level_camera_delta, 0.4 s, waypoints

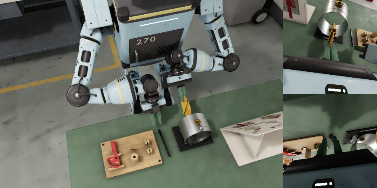R 52 1047 509, 18 85 -50, 94 0 33, 21. L 185 992 602, 22 58 -78, -96 -1 -28, 1. Base. Camera 1097, -2 84 54, 100 2 0

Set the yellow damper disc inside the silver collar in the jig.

R508536479500498500494 L500500500500500500499
